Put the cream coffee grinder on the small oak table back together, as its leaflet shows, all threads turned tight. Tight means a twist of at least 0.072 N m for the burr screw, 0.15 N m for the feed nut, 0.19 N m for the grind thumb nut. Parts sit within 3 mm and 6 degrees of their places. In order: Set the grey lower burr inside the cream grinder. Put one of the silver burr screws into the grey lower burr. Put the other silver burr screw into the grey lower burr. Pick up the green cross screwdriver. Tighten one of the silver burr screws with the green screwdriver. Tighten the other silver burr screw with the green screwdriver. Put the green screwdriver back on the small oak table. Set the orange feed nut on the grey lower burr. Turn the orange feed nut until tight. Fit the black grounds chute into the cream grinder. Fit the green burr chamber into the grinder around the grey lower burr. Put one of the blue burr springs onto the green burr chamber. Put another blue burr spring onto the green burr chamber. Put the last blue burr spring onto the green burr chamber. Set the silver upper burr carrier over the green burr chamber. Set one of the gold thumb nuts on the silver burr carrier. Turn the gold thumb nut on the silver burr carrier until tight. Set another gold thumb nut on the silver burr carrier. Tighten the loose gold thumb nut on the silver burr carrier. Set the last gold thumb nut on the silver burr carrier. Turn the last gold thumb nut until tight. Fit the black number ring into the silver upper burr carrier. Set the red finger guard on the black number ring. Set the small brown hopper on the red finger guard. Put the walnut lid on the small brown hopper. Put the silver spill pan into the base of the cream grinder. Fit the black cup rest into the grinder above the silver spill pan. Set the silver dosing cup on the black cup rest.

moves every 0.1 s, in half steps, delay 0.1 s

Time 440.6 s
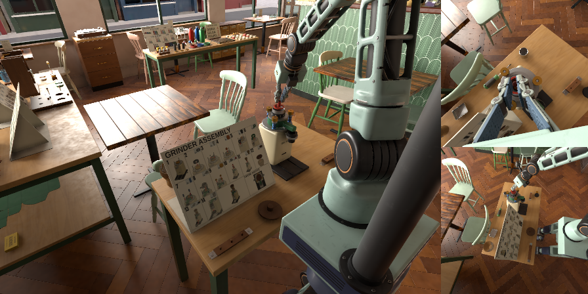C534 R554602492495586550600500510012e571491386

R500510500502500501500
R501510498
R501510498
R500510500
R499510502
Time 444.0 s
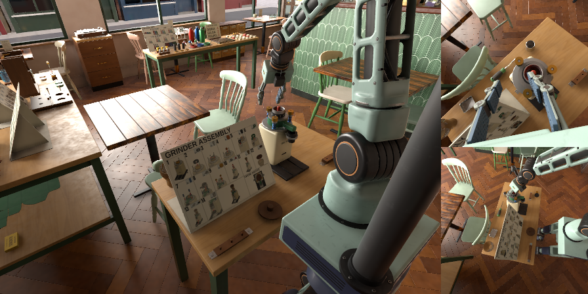C534 R540600486496589545600499509068e565491384

R397500492488500501530
R397502490488500501500
R397506490489498499500
R396508487489498499500
R399516482488500501500
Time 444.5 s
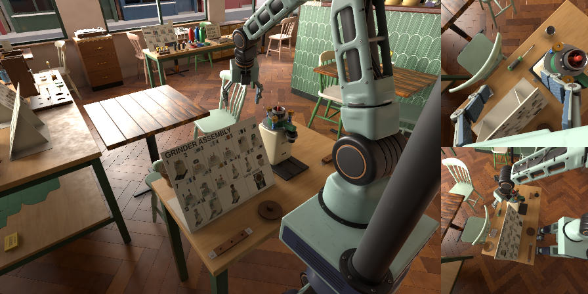C534 R511601483498594535600499509112e554496392

R404524476488500501500
R407532470487500500500
R410540465487500500500
R413546462488500501500
R420552459490500501500
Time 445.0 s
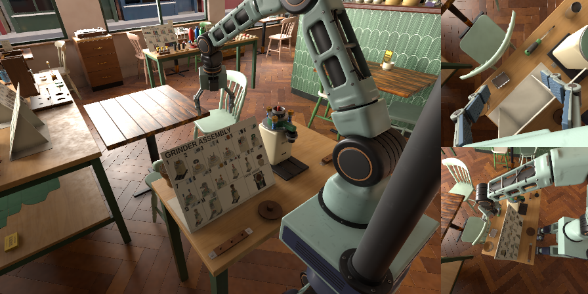C534 R484608476499597523600499509112e540505401

R423554456488500501500e455540524
R425556457488498501500e455544524
R425556457489498499500e452548517
R424556455489500499500
R423556454488500501500
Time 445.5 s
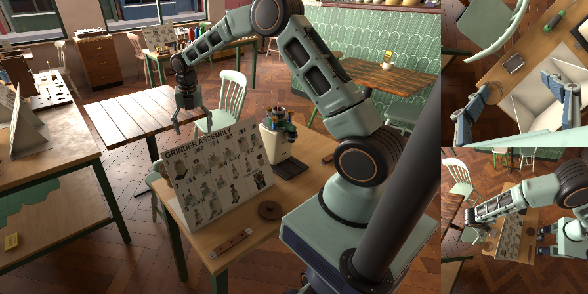C534 R463623464500599512600499509112e526517407

R424556455488500501500
R427554458490500501500
R432554461490500501500
R453550473493500501500
R477542488
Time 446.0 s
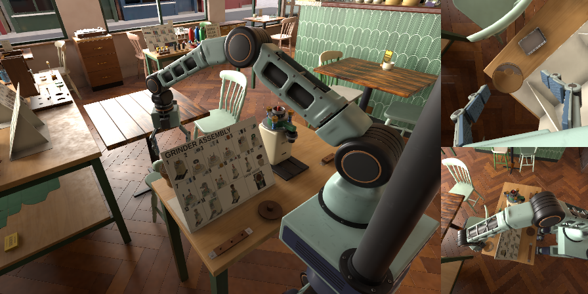C534 R443639451501600501600499509112e511535409

R493522496
R500506500
hold
hold
R498518499499500502500
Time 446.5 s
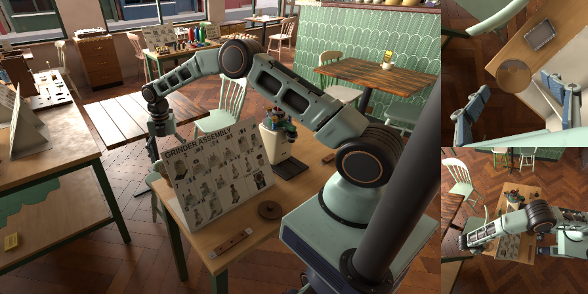C534 R440644450501600500600499509112e509540409

R498536499
R498544499
R498540499
R500532500
R500522500
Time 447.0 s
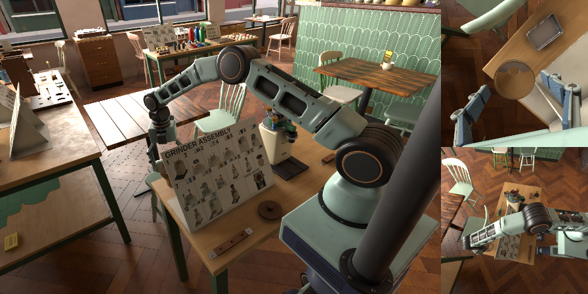C534 R439653449500600500600500509112e507544410

R500510500
R500502500
hold
R500500500500500500470
hold
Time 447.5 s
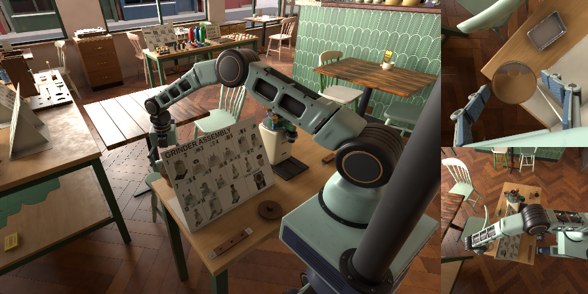C534 R439656449500600500600500509112e507546411

hold
hold
hold
hold
hold
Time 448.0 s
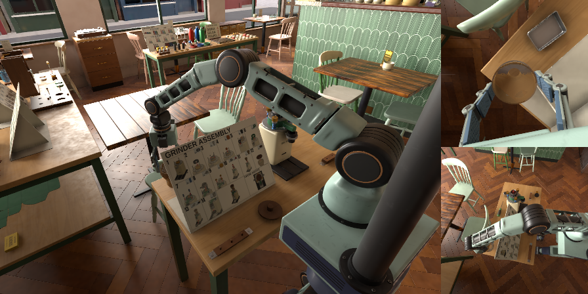C534 R439656449500600500600500509089e507546411

hold
R502480501500500500490
R509458505
R533442518
R560440532
R576436541499500502500
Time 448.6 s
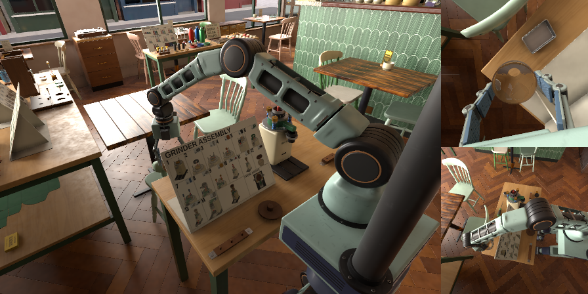C534 R444647452500600500600500509089e510539410

R579436543
R580438541e561450513
R579438543
R579438543
R579436543
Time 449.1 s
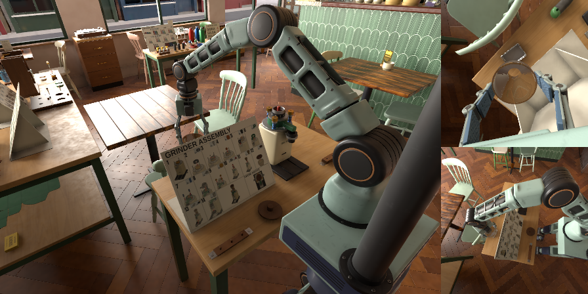C534 R466629464499600500600501510089e527523414

R580438541
R579438543
R579438543
R577438542
R579438543
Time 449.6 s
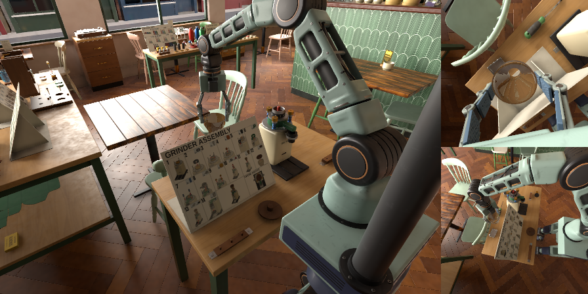C534 R488612476499600500600501510089e541513413

R579438543
R579438543
R581436544
R579440543
R582440542
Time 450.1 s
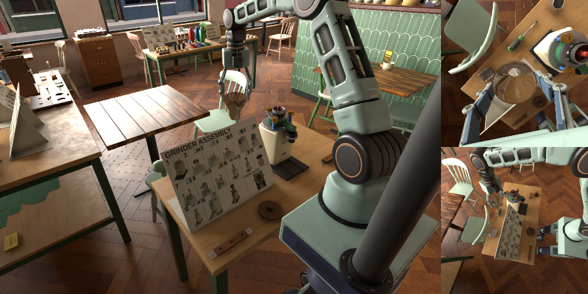C534 R510595488499600500600501510089e552509413

R587446536
R593454525
R601468511e547486493
R605482500
R607492492498500499500
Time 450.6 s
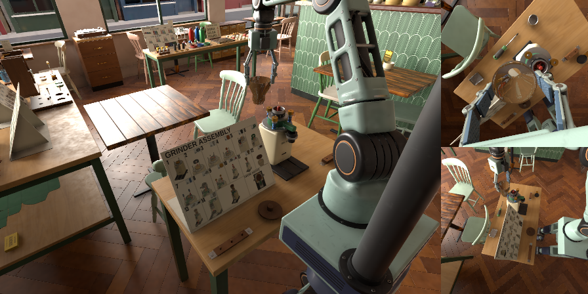C534 R536583495499600500600501510089e563507412

R598502487
R566520488
R532530492
R510522499
R502508501
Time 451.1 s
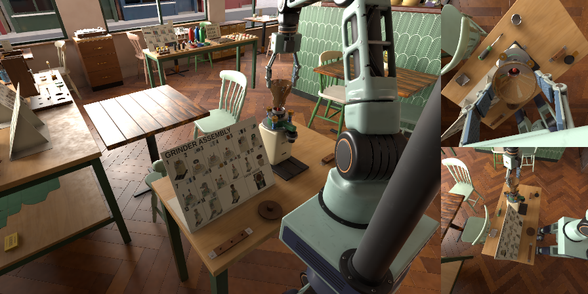C534 R554587493499600500600501510089e571503408

hold
hold
R498502499502500501500
R499506497
R499508497503500499500
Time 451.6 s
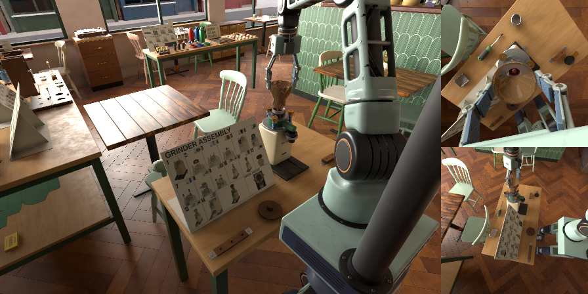C534 R554588493499600500600501510089e571503408

R500508500
R500510500
R500510500
R500510500
R500510500
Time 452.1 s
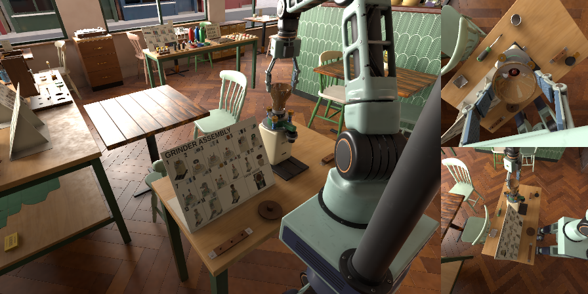C534 R554590493500600501600500510089e571502407

R500510500
R500508500
R500506500
R500504500
R500504500
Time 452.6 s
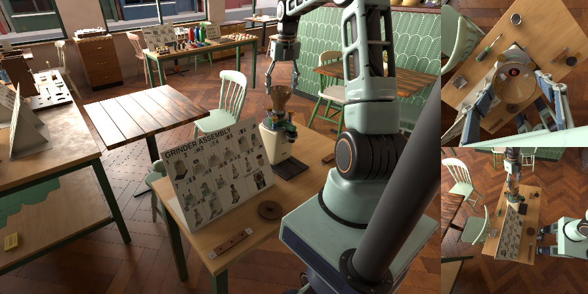C534 R554592493500600501600500510089e571503408

hold
R500500500
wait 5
R500500500500500500510
R500500500500500500509
hold
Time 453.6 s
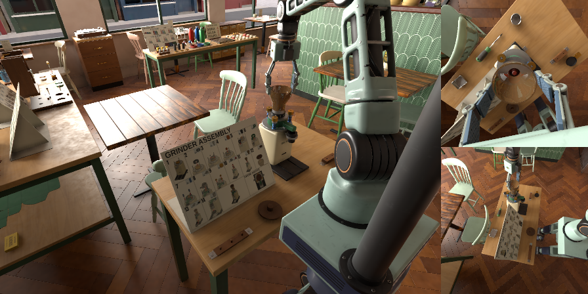C534 R554592493500600501600500510091e571503408

hold
hold
hold
R500480500
R499460497500502500460
R496460478499508497460
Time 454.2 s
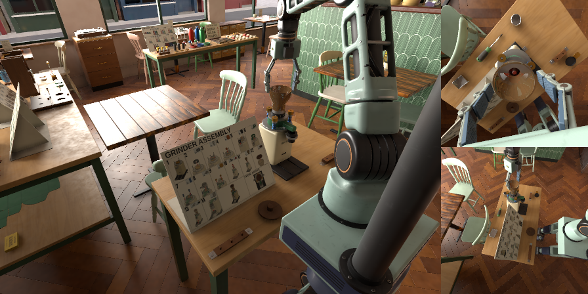C534 R554590493500600501600500509098e571502408

R491472457499516493460
R489500428499528488460
R488526409499536488468
R486544404501536489500
R483554409502534492500
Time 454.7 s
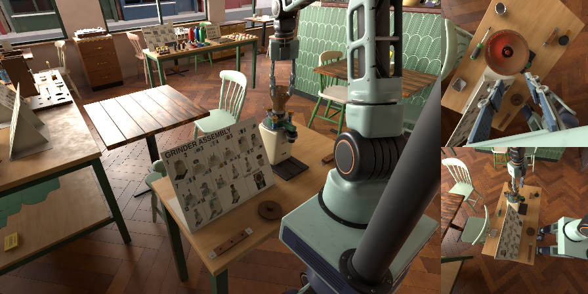C534 R552589475508600501599492486046e568495395

R479562416499534497500
R475570425500532500500
R472576430499532502500
R468576433500534504500
R473578433503536504500
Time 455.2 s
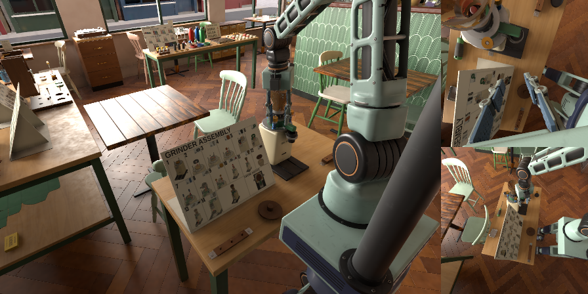C534 R545608453509600499589491455046e565491385

R479578430504538502500
R489576424505544503500
R496572423511548501500
R496570423511546497500
R489570424511544492500
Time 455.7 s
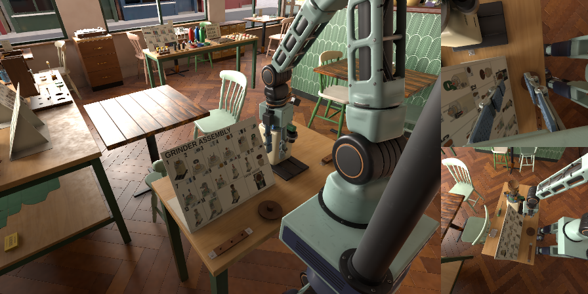C534 R542629433508600502564496423046e562491383

R483576427510536485500
R477576433510528481500
R479578438512522477500e382546516
R487576443515518476500e367556499
R496564461513512484500e381554481
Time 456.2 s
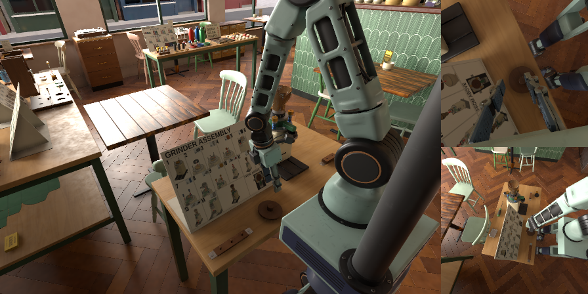C534 R537651414526596508539497408046e539498387

R499548481508506493500e412546478
R501526494504502497500e457526488
R501508498
hold
R500500500
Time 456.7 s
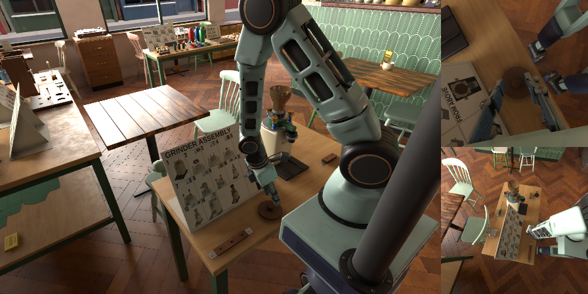C534 R537660410532594512535500406046e520508383

R500502500
R496516498
R495532497e461532497
R496542500e450542496
R498544499e452544497
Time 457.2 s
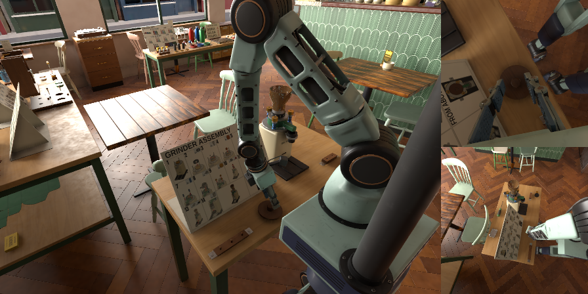C534 R536665410532594512535500406046e515512383

R498534499e466536500
R500522500e478524502
R500512500e490512501
Re497504501
hold
